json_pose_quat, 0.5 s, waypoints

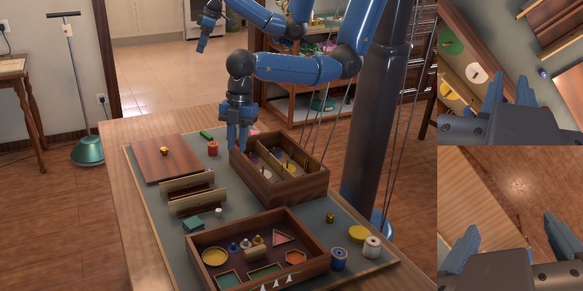R 471 -343 1022, 32 -11 -94, -31 -95 0, 94. L 494 299 916, 7 11 -99, 82 -57 0, 22. Base. Camera 726 1176 1436, -18 -85 -50, -98 21 -2
{"right": {"position": [0.471, -0.343, 1.022], "rotation": [0.028, 0.973, -0.152, 0.169], "gripper": 0.094}, "left": {"position": [0.494, 0.299, 0.916], "rotation": [0.033, -0.883, -0.464, -0.059], "gripper": 0.022}, "base": [0.000, 0.000, 0.000]}

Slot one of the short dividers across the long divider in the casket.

{"left": {"position": [0.578, 0.297, 0.886], "rotation": [0.007, -0.983, -0.184, -0.016]}}
